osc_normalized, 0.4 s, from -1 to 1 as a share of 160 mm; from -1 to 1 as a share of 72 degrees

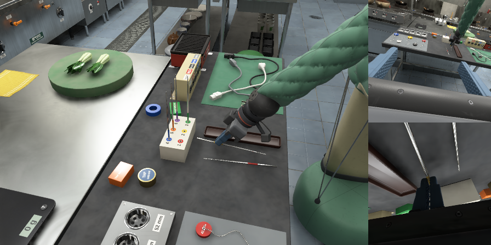R 472 -694 35, 0 -55 -83, 99 -9 6, 4. L 751 103 322, 2 -99 -11, -100 -2 -1, 110. Camera 1167 -629 677, -75 -20 -63, -25 97 -1

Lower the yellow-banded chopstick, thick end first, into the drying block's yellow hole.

[-0.026, 0.004, 0.207, -0.051, -0.276, -0.429, 1.00, -0.006, 0.005, 0.004, 0.000, 0.000, 0.000, -1.00]
